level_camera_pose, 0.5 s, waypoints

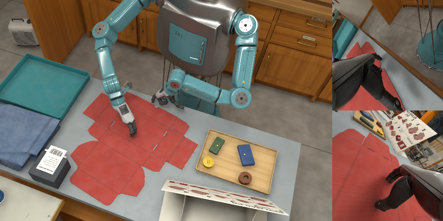R -132 1319 825, 0 100 -2, 51 -2 -86, 69, tips 16 5 124, 21 89 125, 4 89 125. L 48 1313 933, 26 94 -24, 84 -34 -42, 96, tips 16 36 106, 19 -131 106, 5 -40 64. Base. Camera 1337, 3 82 57, 100 -3 0
R467830456500600498551498414069t500500500i500500500m500500500 L512828483526594476584466458096t500500500i500500500m500500500 B500500500

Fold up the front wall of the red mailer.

R467833457502600497551496414068t507501501 L510830481524591466586463463096i502501501
